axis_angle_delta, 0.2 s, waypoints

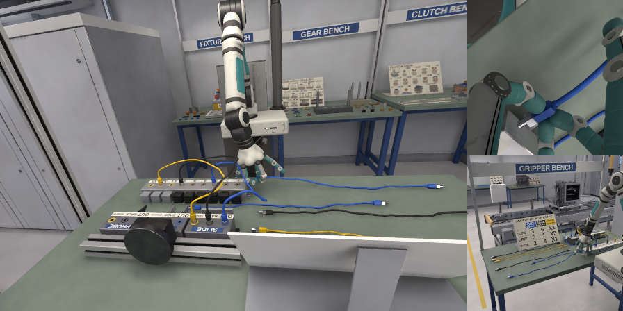R 448 67 44, 1 24 -97, 100 -5 0, 12, tips 0 -14 131, 93 -30 144, 6 12 132, -8 13 132, -98 -32 141. Base. Camera 1152 87 473, -90 -14 -41, -10 99 -11

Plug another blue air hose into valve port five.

position: -0.1 -0.1 -0.2; rotation: -0.59 -0.80 -0.12 0.1; gripper: 0.0; thumb: 0.0 1.0 -0.7; index: 0.0 0.0 0.0; middle: -0.5 -0.9 -0.7; ring: 0.4 -0.8 -0.6; little: -0.2 -0.1 -0.1
base: 0.0 0.0 0.0
